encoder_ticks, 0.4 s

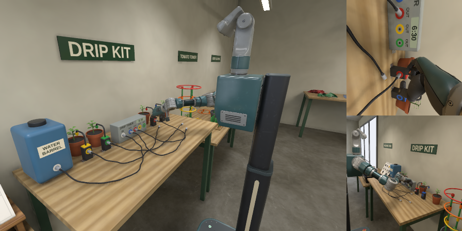R joints 54 43 -69 101 10 -73 17, 637 -210 89, 33 -64 -69, 89 47 -1, 10, tips 18 29 106, 18 65 108, 6 43 74, -10 40 66, -21 39 60. Torso joints 742. Base. Camera -80 774 513, 48 -82 -31, -86 -52 2
2666,2540,1263,3196,2163,1219,2247,10,18,29,106,18,65,108,6,43,74,-10,40,66,-21,39,60,742,0,0,2048

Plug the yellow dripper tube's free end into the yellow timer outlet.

2661,2539,1262,3193,2158,1224,2250,10,18,30,106,18,64,107,6,43,74,-10,40,66,-21,39,59,742,0,0,2048
